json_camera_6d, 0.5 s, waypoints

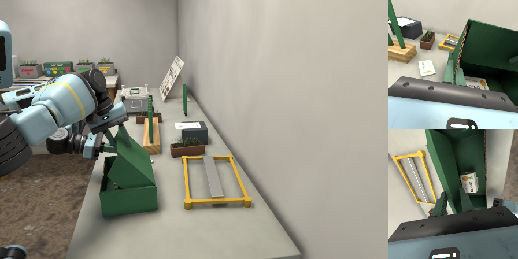R -219 49 872, 35 85 39, -92 40 -3, 30. L -250 71 990, 95 16 27, 20 35 -91, 2. Base. Camera 1307, 0 -93 -36
{"right": {"position": [-0.219, 0.049, 0.872], "rotation": [0.185, 0.348, -0.919, -0.917, 0.396, -0.035], "gripper": 0.030}, "left": {"position": [-0.250, 0.071, 0.990], "rotation": [0.244, -0.921, -0.303, 0.198, 0.353, -0.914], "gripper": 0.002}, "base": [0.000, 0.000, 0.000]}

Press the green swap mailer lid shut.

{"right": {"position": [-0.218, 0.048, 0.872], "rotation": [0.184, 0.349, -0.919, -0.917, 0.398, -0.032], "gripper": 0.029}, "left": {"position": [-0.250, 0.071, 0.990], "rotation": [0.244, -0.921, -0.303, 0.198, 0.353, -0.914], "gripper": 0.026}, "base": [0.000, 0.000, 0.000]}
